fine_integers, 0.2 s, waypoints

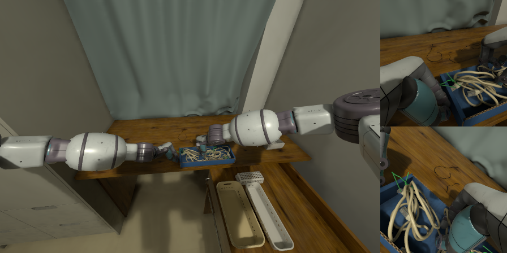R 747 -74 130, -5 -1 -100, 94 32 -5, 6, tips 21 39 153, 24 77 155, 9 54 90. L 697 86 133, 1 -50 -86, -100 -1 0, 0, tips 20 -45 152, 27 -61 154, 9 -54 86. Base. Head 0 36. Camera 174 0 749, 81 0 -58, 0 -100 0
74668,-7423,13000,-18072,-25285,604,592,2115,3924,15337,2371,7693,15493,883,5418,9024,69712,8584,13341,19390,-19131,5274,0,2037,-4495,15188,2666,-6130,15414,869,-5402,8576,0,0,0,17,6205

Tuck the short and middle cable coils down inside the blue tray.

74668,-7424,13002,-18070,-25288,602,1459,2103,3492,15361,2171,8493,15493,882,5502,9264,69686,8601,13340,19390,-19131,5274,0,2046,-4746,15109,2688,-6537,15518,865,-5401,8649,6,5,4,17,6198
